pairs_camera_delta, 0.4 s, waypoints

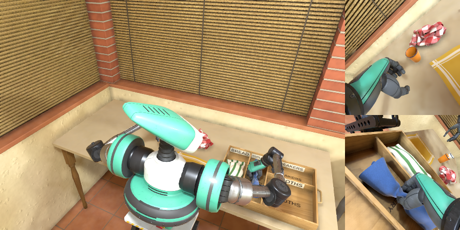R 482 383 1412, 11 84 53, -98 0 21, 2, tips 17 33 124, 21 52 126, 4 49 126, -13 47 122, -28 49 109. L -83 150 1582, 2 85 53, -42 49 -77, 38, tips 15 -20 124, 21 -73 125, 4 -74 126, -12 -74 121, -28 -76 109. Base. Camera 1915, -1 -84 -54

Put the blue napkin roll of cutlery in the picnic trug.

R: position x=+0 y=-1 z=-1 rotation rx=-0.5 ry=+1.4 rz=+0.5 grip=+6 thumb thumb_x=-2 thumb_y=+1 thumb_z=+0 index index_x=+0 index_y=+9 index_z=+0 middle middle_x=+0 middle_y=+12 middle_z=-2 ring ring_x=+0 ring_y=+12 ring_z=+0 little little_x=-1 little_y=+13 little_z=+1 | L: position x=+0 y=+0 z=+0 grip=+1 thumb thumb_x=+0 thumb_y=+0 thumb_z=+0 index index_x=+0 index_y=+0 index_z=+0 middle middle_x=+0 middle_y=-1 middle_z=+0 ring ring_x=+0 ring_y=+0 ring_z=+0 little little_x=+0 little_y=+0 little_z=+0 | base forward=+0 left=+0 turn_left=+0.0
